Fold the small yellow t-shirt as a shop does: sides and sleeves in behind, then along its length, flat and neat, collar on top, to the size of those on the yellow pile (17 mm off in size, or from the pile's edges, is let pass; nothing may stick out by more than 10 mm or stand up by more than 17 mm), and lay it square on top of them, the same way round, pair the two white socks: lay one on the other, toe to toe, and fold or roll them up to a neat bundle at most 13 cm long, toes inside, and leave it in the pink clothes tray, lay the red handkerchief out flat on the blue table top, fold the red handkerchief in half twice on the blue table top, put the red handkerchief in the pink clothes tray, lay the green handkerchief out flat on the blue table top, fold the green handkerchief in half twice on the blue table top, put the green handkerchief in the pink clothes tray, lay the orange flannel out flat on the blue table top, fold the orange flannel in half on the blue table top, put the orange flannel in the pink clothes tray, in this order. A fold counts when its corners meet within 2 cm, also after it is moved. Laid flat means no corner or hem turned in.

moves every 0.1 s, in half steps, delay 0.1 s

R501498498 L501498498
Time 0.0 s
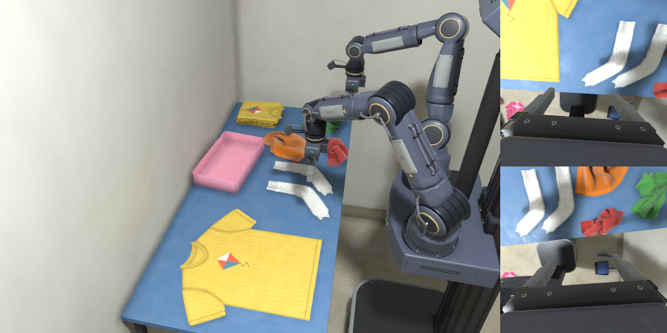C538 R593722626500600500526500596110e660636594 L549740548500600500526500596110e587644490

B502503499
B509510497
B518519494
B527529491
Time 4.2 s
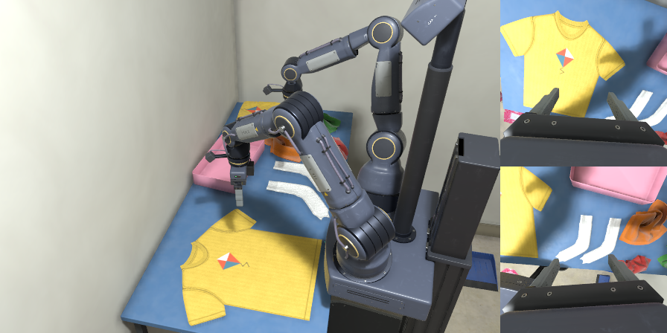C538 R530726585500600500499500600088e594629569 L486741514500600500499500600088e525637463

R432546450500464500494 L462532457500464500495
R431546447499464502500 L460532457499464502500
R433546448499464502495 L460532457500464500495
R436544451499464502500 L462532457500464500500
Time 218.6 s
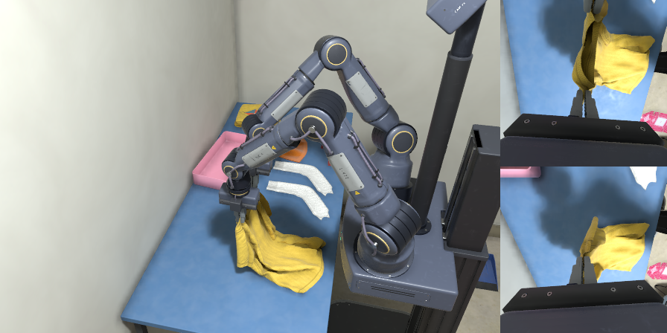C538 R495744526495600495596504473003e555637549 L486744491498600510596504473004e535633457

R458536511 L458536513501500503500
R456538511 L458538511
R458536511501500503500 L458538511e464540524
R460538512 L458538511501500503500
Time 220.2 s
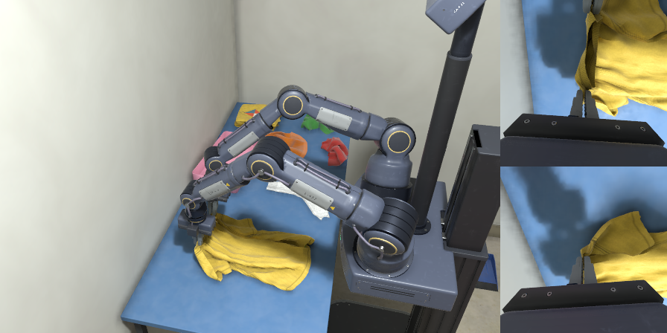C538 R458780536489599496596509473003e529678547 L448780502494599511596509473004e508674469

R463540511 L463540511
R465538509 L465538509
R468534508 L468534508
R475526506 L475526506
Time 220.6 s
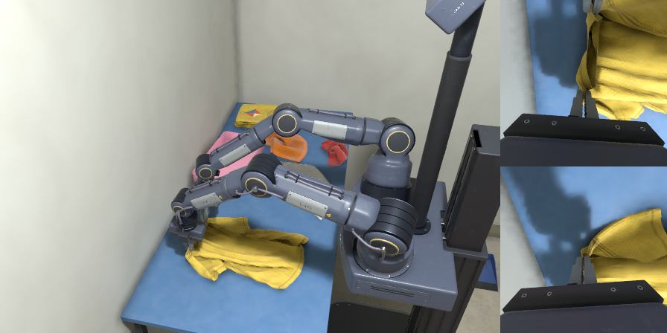C538 R451788538489599496596509473003e526694545 L441788504493599512596510473004e505688470

R484520505 L484520505
R494508504 L493508502
R501502503
L502498501
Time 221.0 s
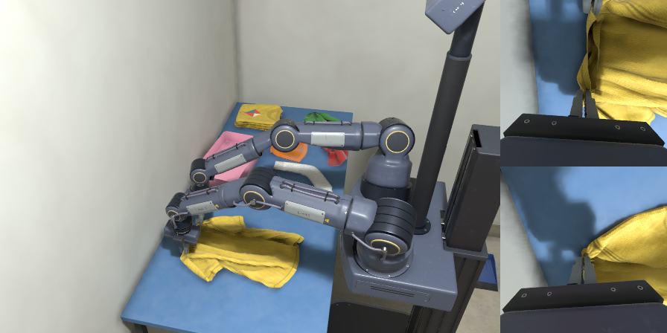C538 R447791539489599496596510473003e526701544 L437792504493599512596510473004e504694470

hold
hold
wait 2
L503496499
R506498502
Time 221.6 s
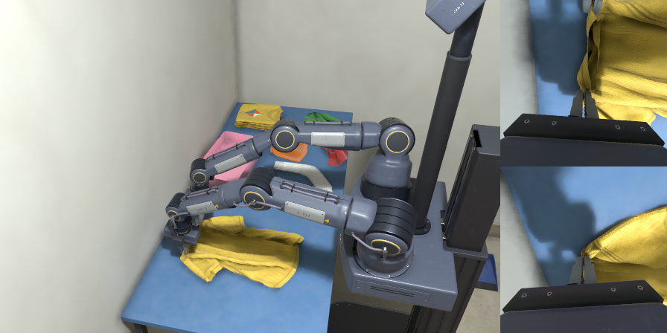C538 R447791539489599496596510473003e526701544 L437792505493599512596510473004e505694470

L504496499
hold
hold
hold
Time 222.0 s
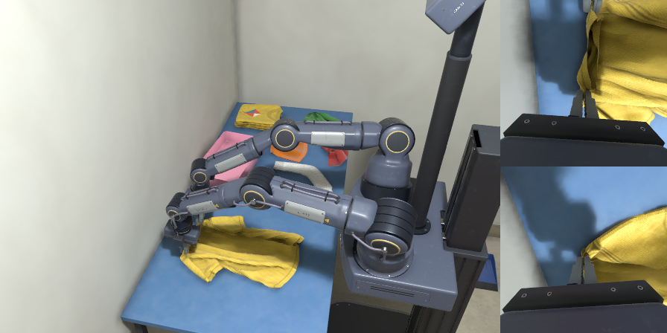C538 R447791539489599496596510473003e526700544 L437791505493599512596510473004e505694470

R503496499500500500525 L503498499500500500524
hold
hold
hold
hold
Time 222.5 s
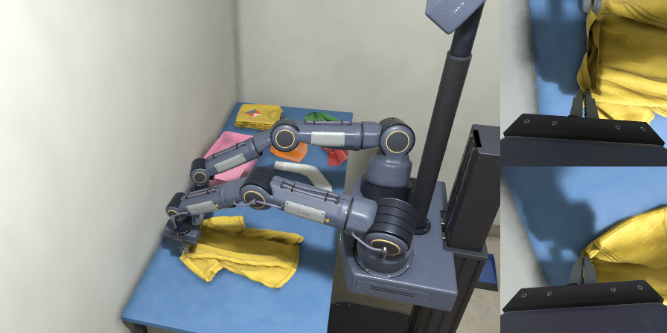C538 R447791539489599496596510473023e526701544 L437791504493599512596510473004e505694470

hold
hold
hold
hold
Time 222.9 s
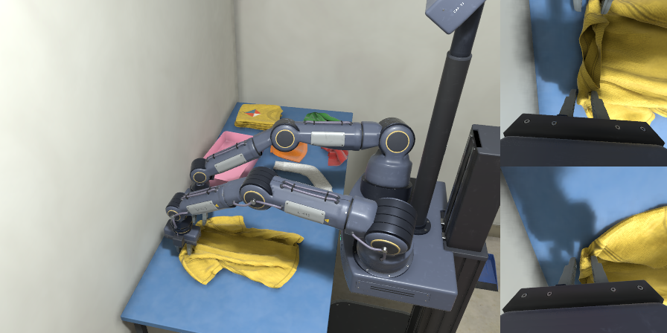C538 R447791539489599496596510473028e526701544 L437791504493599512596510473028e505694470

R500484500 L498484499
R495468503499500502503 L493468502
R492452504 L491452503499500502503
R495446503500498500504 L493444502500498500504
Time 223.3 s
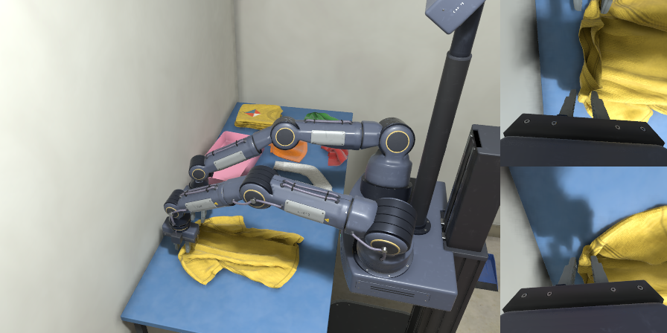C538 R446786540488599496596510473028e526697545 L436786505493599512596510473028e505691470

R499444502503486499500 L498444499499486497500
R508450503503474499500 L504452495499476497506
R515454507503470497500 L508454490499470497500
R520456511503468497503 L512454483497468497500
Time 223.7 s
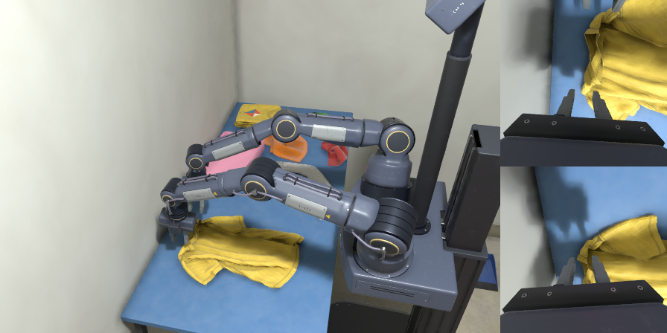C538 R446775541490599496599509488032e526690546 L436775504493599510599509488034e506684470

R527456513503468497500 L517456476497466495500e513458504
R534456518503468499500e514448534 L520458473497468495503
R541460522503468497500e517450537 L524460466499468496500
R546462526503468497503e522446535 L528462461499468497500
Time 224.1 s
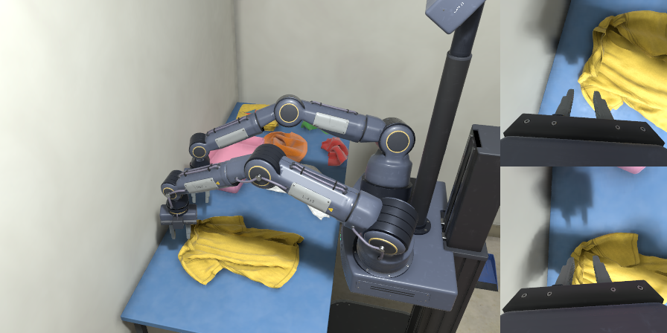C538 R452767544493600496599508512035e530679552 L439767498494600507599505512037e509673470

R552464528503468497500 L531462453497468497500
R557468532503468497500 L537466453497468495503
R566468535503468497500 L542468444497466495500
R574470538503468497504 L545472441497468495500
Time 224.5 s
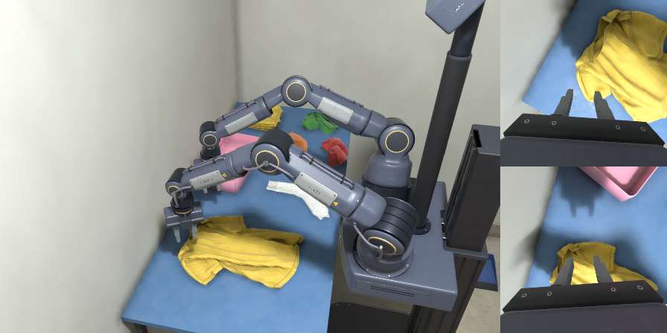C538 R464760551496600497593505535038e537665560 L446760488495600504594503535040e514660467

R580474539503468497500 L551476435497468497500
R585478543501468496500 L555478430499468497503
R592482546503468497500 L561480426499468496500
R600484547503470497503 L565484419497468495500
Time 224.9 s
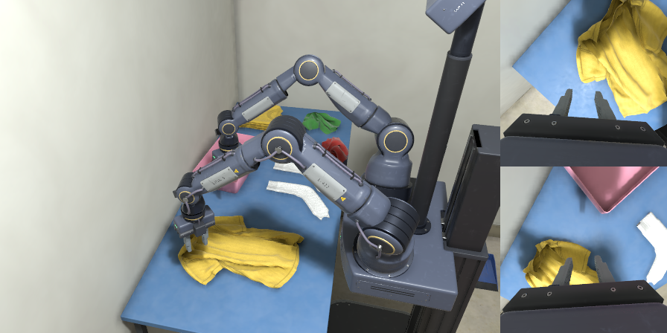C538 R482755560498600498582503557042e548652569 L458755473497600502582501557043e520648461

R601488545503472497500 L569490422497472495500
R599492544503472499500 L566492423497474497500
R583496534501478498500 L555494438499478497500e523472482
R561498525501486498500 L541496455499484497503
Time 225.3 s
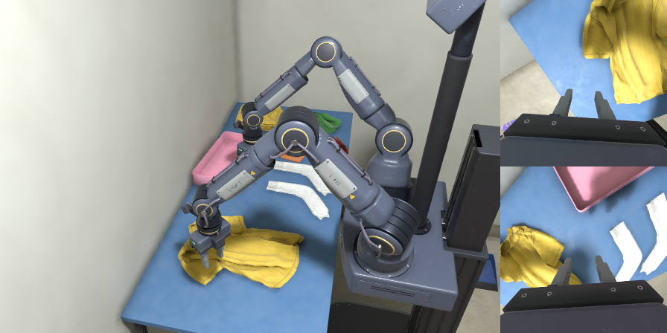C538 R503753569499600499569501572045e562643575 L472753457499600501569500572043e527639455

R530498512501492498500 L522500478
L508500490
hold
hold
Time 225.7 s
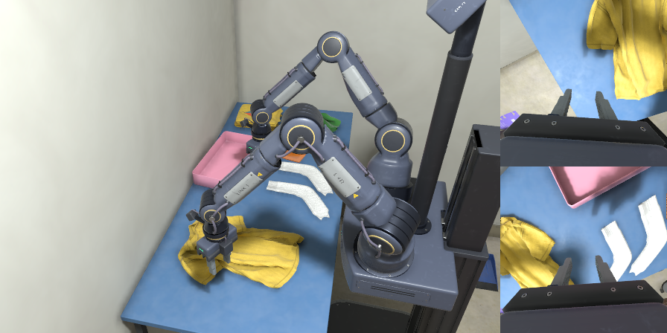C538 R505753570500600500567500574045e564642576 L473753455500600500568500574046e528638454

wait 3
R502500501
R500500500
hold
hold
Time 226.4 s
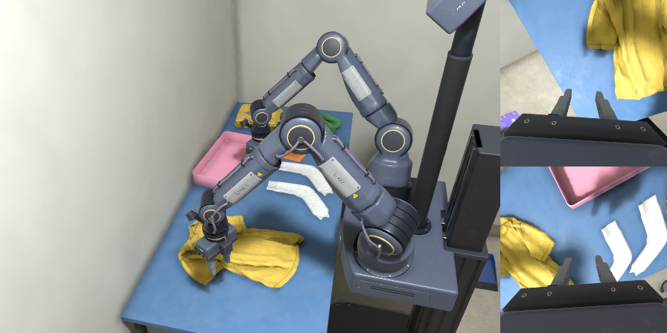C538 R505754570500600500567500574045e564642576 L473753455500600500568500574046e528638454

L501500498
hold
L502500501500498500500
R499502496500504500500 L501502503500494500500
R496506492500506500500 L498504506500488500500
R494510487500508500500 L495510509500480500500
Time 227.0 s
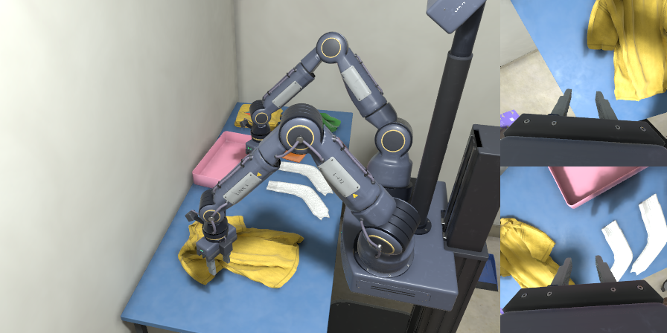C538 R505754570500600500569500572045e563642576 L473754455500600500564500576046e527639455

R491512482502512501500e483512494 L494514513500474500500
R488514479502514501500 L493516515500470500500
R486516478500514500500 L492514516502468501500
R486518478500514500500 L492516518499466502500
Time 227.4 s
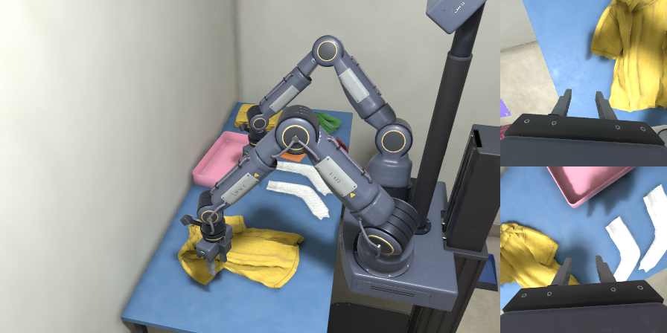C538 R502757566500600500576500566045e559645574 L471758459500600500547500588046e525642459

R489518477500514500500 L492518518499466502500
R489516477500516500500 L494518517500468500500
R488516479500516500500 L493516515500468500500
R487516477499514502500 L492516516500468500500
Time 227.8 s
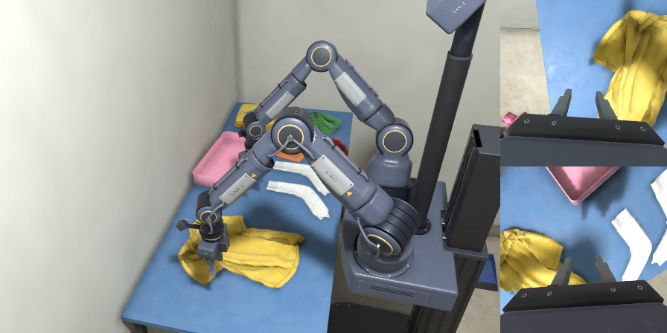C538 R499762561500600500582500557045e554647571 L469762462500600500524500597046e523646465

R489518477499514502500 L492518518502466501500
R488518479500516500500 L492518516502466501500
R488518479500516500500 L492516516500468500500
R486516478500514500500 L492516516500468500500
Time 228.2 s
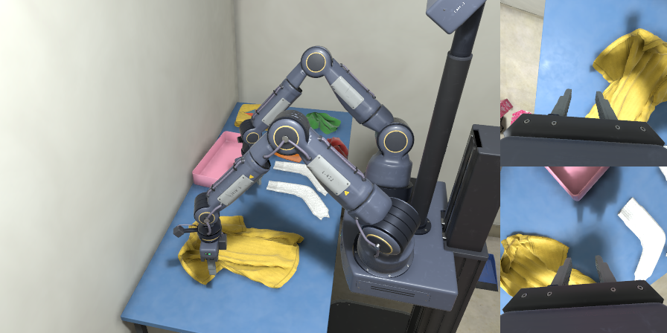C538 R496766557500600500588500547045e549650567 L467766466500600500499500600046e522651470

R486516478500514500500 L492518516500466500500
R488516479500514500500 L492518516500466500500
R489518477499514502500 L492518516500468500500e496528530
R489518477499516502500 L492516516499468502500
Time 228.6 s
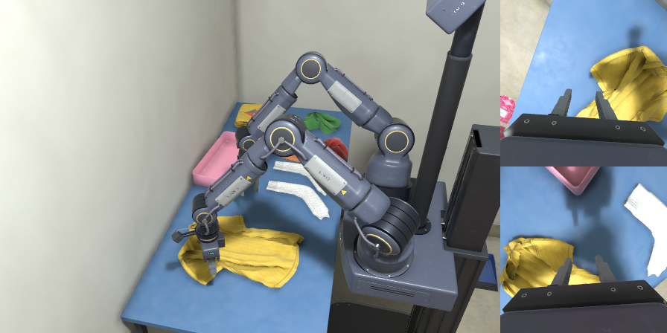C538 R493770552500600500593500537045e545653563 L465770470500600500474500597046e521656475

R488516479500516500500 L492516516499466502500
R486516478500514500500 L492516516500466500500
R486518478500514500500 L492518516502468501500
R489518477500516500500 L492518516502468501500
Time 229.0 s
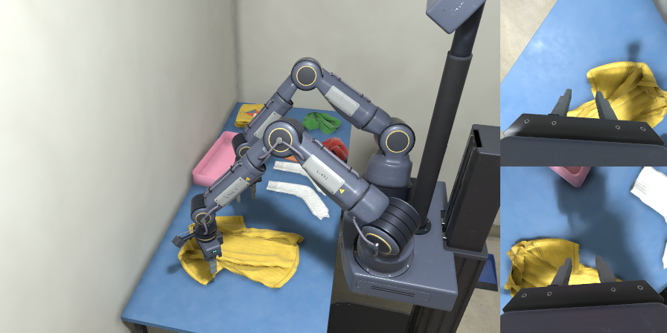C538 R490774548500600500596500527045e541657559 L463774474500600500451500587046e520661480

R488516479500516500500 L492518516500468500500
R490516480500514500500 L492516516500468500500
R489514482499512502500 L493514515500472500500
R492510485501510503500 L494510511500478500500
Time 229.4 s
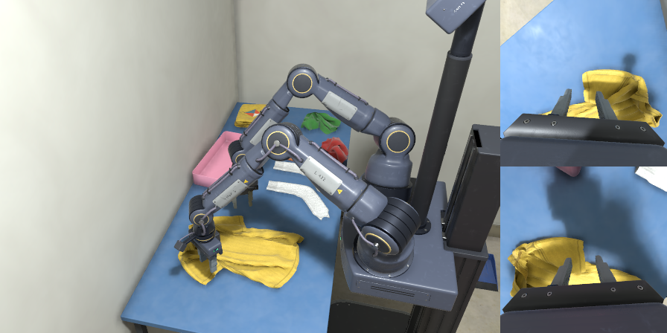C538 R487777544500600500599500516045e538660555 L461777477500600500433500574046e519666483

R495506490502506501500 L497506508500484500500
R498502493500502500500
R501500498 L502500501
hold
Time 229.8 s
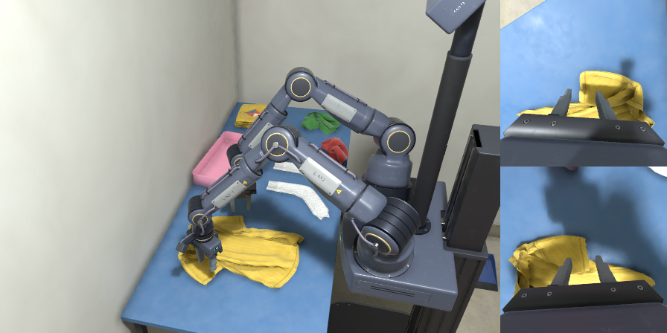C538 R486779542500600500599500513045e537661554 L460778478500600500428500569046e519668484

hold
R503504499 L503506499
R503512499 L503514499
R502524501 L501522498
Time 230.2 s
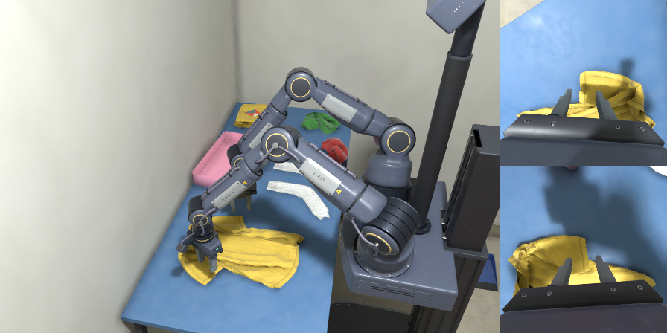C538 R486780542500600500599500513045e537662554 L460780478500600500428500569046e519669484

R502530501 L501528498
R502536501 L501534498
R502536501 L503538499
R504536501 L503536499
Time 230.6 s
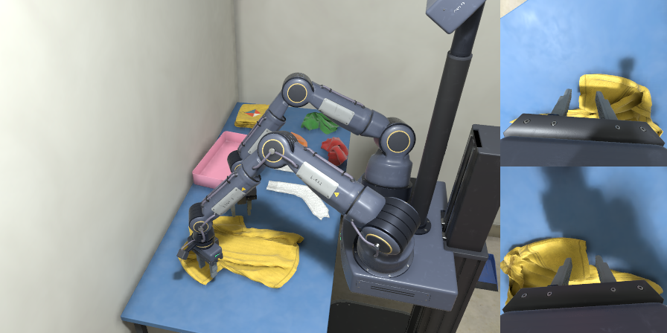C538 R486787542500600500599500514045e534667553 L460787478500600500428500569046e516674484

R504532501 L501532498
R504526501 L500524500
R502518501 L503518499
L503508499
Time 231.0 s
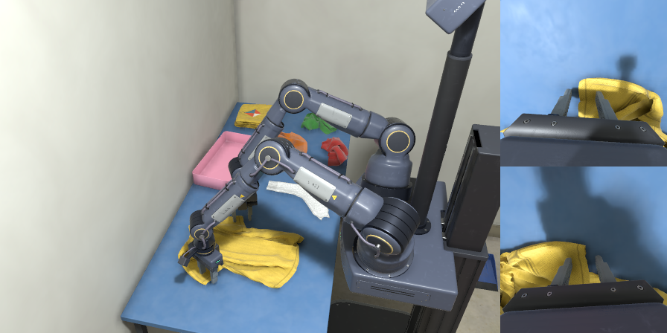C538 R486793543500600500599500513045e532671553 L460793478500600500428500569046e515678484

hold
hold
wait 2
R501502498 L503500499
R503504499 L503504499
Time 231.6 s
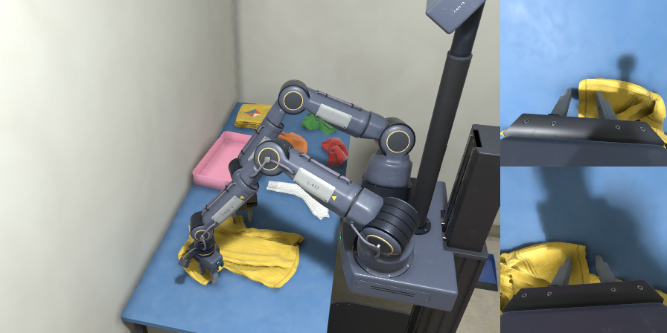C538 R486794543500600500599500514045e532671553 L460794478500600500428500569046e514678484

R503504499 L502506501
R502504501 L500504500
R502504501 L502504501
R502506501 L503506499
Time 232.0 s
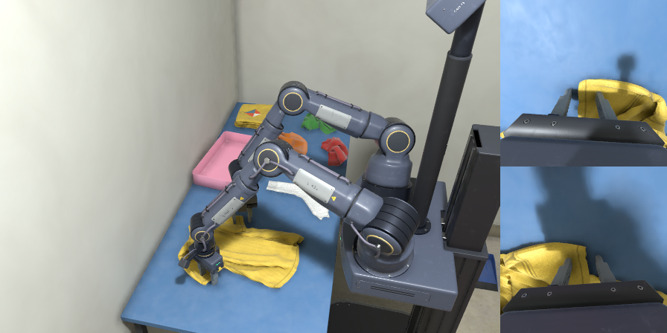C538 R486795543500600500599500513045e532672553 L460795478500600500428500569046e514679484

R503506499 L503506499
R501504498 L503506499
R503504499 L503506499500498500500
R503506499
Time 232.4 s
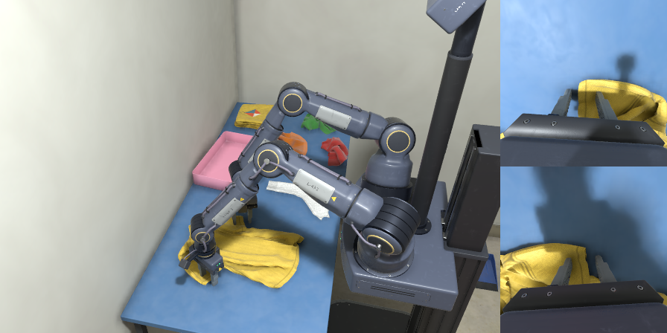C538 R486796543499600500599501513045e531673552 L460795478500600500428499569045e514680483

L503504499
R503504499
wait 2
R503504499501500498497 L503504499498500499496
R500504500 L500504500
R500504500501500498494 L500504500500500500493
R501502498 L500504500
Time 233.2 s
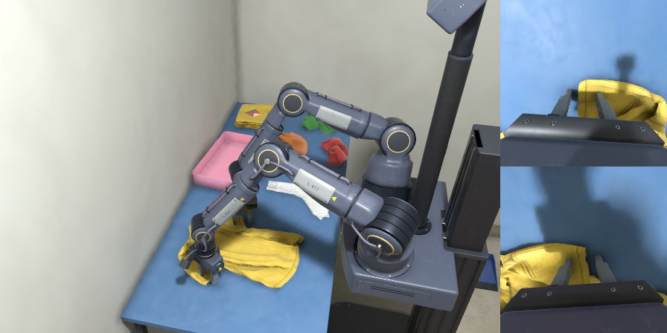C538 R486796543499600500599501513041e531673552 L460795478499600500427499569045e514680484

R503502499501500498496 L502504501499500497491
R501504498
R501504498500500500497 L503504499498500499497
L502504501
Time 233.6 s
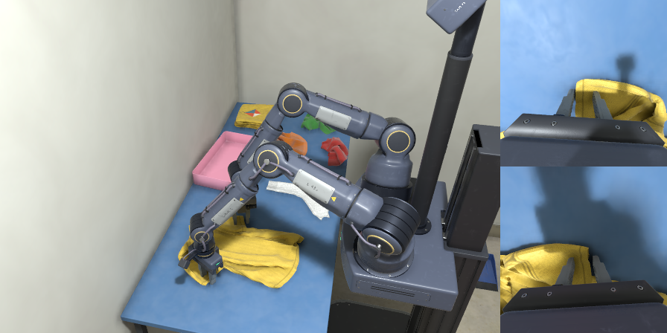C538 R485796543499600500599501513032e531674552 L459795478500600500427499569031e514680484

R503504499499500497497 L502504501500500500497
R500504500
R500504500500500500496 L502504501501500498496
L499504502
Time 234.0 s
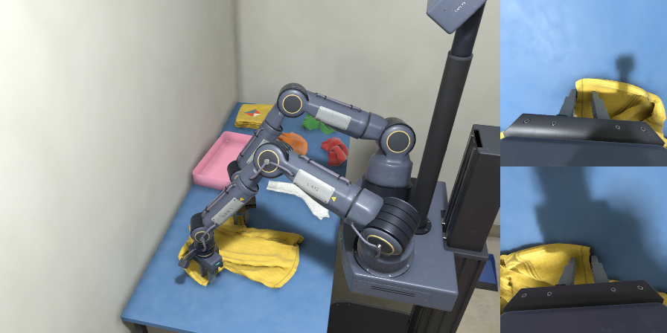C538 R485796543500600500599500513024e531674552 L459795479499600501427499569024e514680484

R501504498501500498497 L500504500499500497497
hold
R501504498500500500497 L502504501500500500497
hold
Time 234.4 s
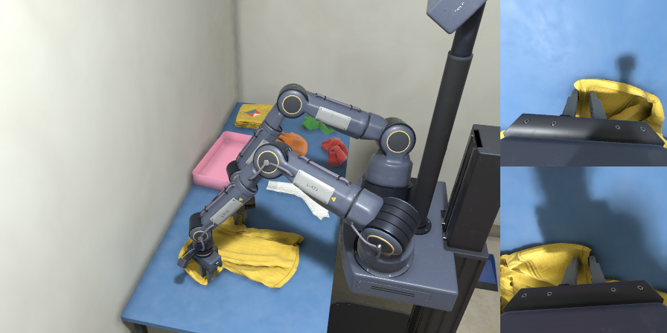C538 R484796542499600500599501513018e531674552 L459795479500600501427499569018e514681484

R501504498500500500497 L502504501500500500496
hold
R500504500501500498493 L499504502498500499493
R498506499501500498493 L499504504498500499493
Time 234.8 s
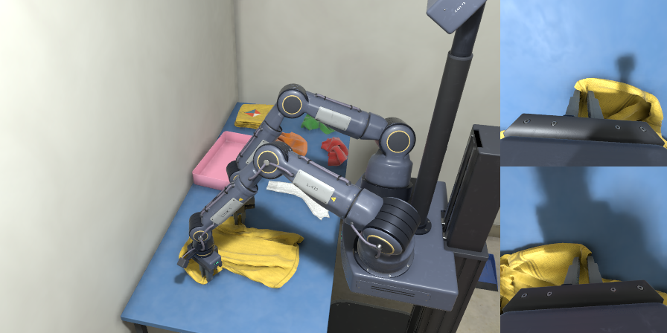C538 R484796542499600500599501513009e531675552 L458795479499600501427499569007e514681484

R499504497 L499506502500500500495
hold
L502504501
L503504499
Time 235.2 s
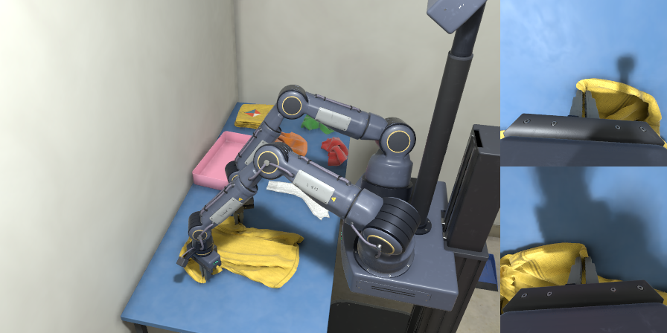C538 R483796542500600501599500514006e531675552 L458795480499600500427499569004e514681484

hold
hold
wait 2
R501500503500498500500 L504500495499502497500
R503494505500494500500 L503494492499506497500
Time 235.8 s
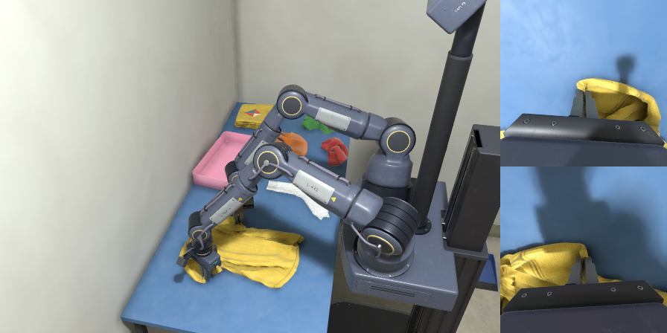C538 R483796542500600501599500514006e531675552 L458795480499600500428499569003e514681484

R501486509498490499500 L503486486500508500500
R500478513498486499495 L502480482500510500500
R499474516500484500500 L501474479500514500500
R499476516500482500500 L499476478500516500500
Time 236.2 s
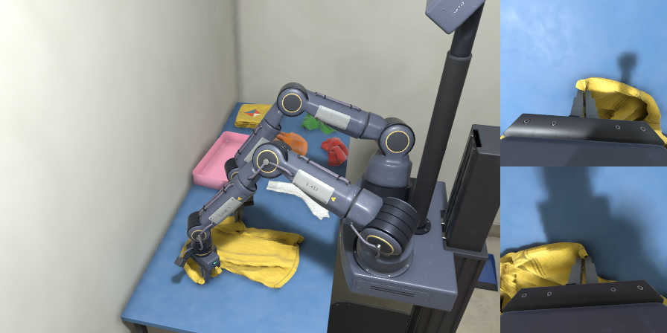C538 R483793545500600500598500522006e532673555 L458793477500600500432500574002e513678482

R499478516500482500500 L497478478500516500500
R498482518500482500500 L497484478499514497500
R498488518500482500500 L495486477498514499500
R497492520500480500500 L494490475500518500500
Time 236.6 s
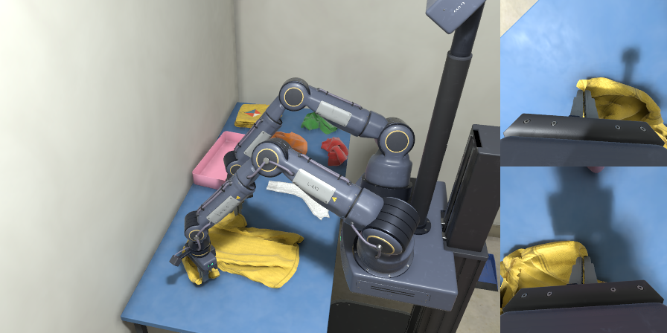C538 R482789548500600500594500534003e534671559 L457789472501600500441501581002e512675478

R497492520500478500500 L494494475500520500500
R497494522500478500500 L492494474500520500500
R495496521499478502500 L491494476500520500500
R494496523499478502500 L491496472500520500500
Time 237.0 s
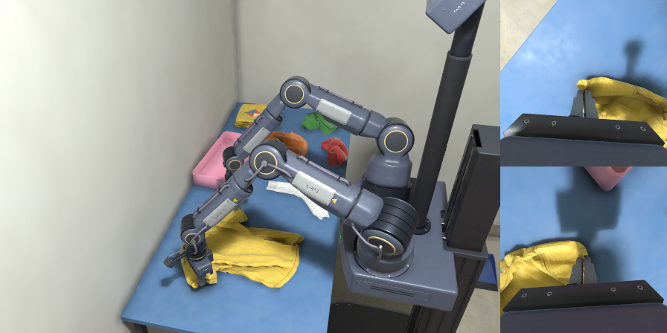C538 R481787553501600500587500549003e535672563 L455787467501600500453501588002e510674474

R494496523500478500500 L491496472500520500500
R496496524500478500500 L488496473500520500500
R497498522500478500500 L487496475500520500500
R495498521502480501500 L489498475500516500500
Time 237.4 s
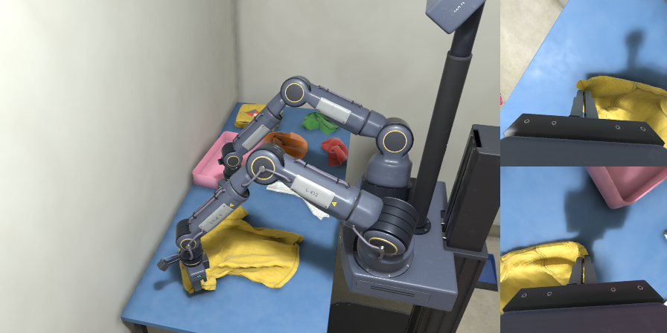C538 R480787558500600499578500562003e536673567 L452787461501600499466501594002e508674469

R496498518502484501500 L492498478500514500500
R499498510500490500500 L494498485502510501500
R501498504
R501498503500498500500 L501500498
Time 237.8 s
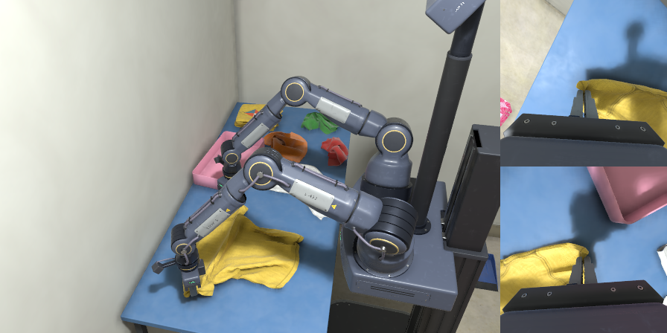C538 R479787561500600500572500570003e536674568 L450787458501600500475500597002e507674466

hold
hold
hold
hold
R500502500497500503500 L500500500502502501500
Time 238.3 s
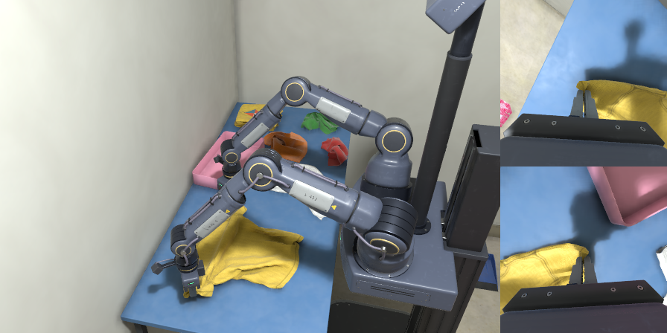C538 R479787561500600500572500570003e536674569 L450787458501600500475500597002e507674466

R499506502494500506500 L496504499508502503500
R497510503490500509500 L494508498513500504500
R493510502489500513500 L492512499517500506500
R492512504486500516500 L490514499521500507500
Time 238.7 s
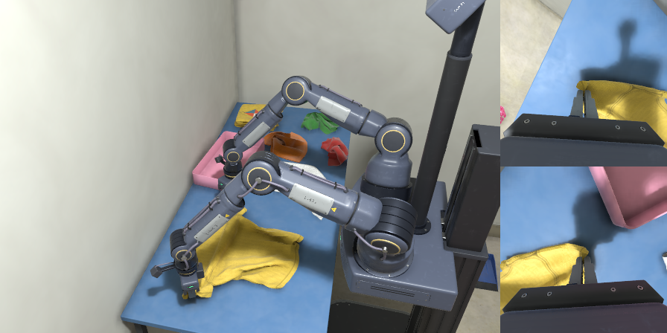C538 R477789562492599492571511569003e538676573 L448789458498599510475489596002e505675460

R491514503483500518500 L489514501521500507500
R491514503484498516500 L492512499521500507500
R492512504487498515500 L492512499521500507500
R494508504489500513500 L492508499515500505500
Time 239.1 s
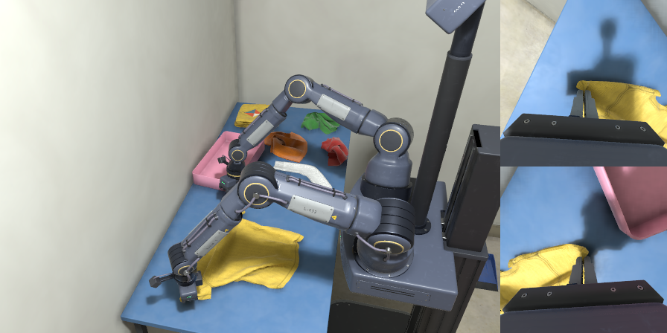C538 R475792563483597483569524568003e541680581 L446792458494597523476476594002e502676449

R497506501490500509500 L494506500511500504500
R500504500
hold
hold
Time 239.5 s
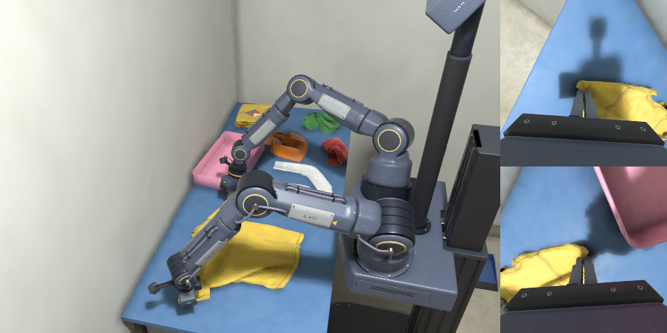C538 R475793563479595479568530567003e543682584 L445793458492596528476471593002e502678446

hold
R502496501500500500525 L503498499500500500525
hold
L503496499
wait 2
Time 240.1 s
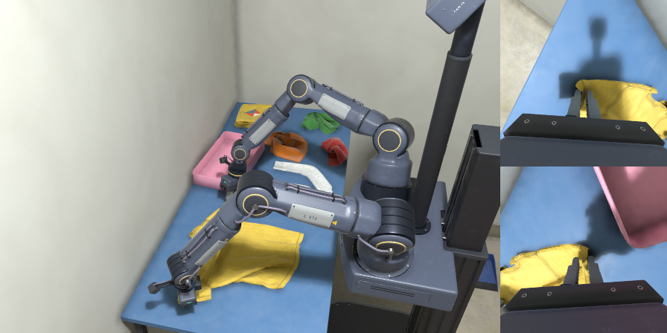C538 R475793563479596479568530567028e543682584 L445793457492596528476471593024e502677446

hold
hold
hold
R504484501 L501488496e502498507
R504468506 L499474489500500500503
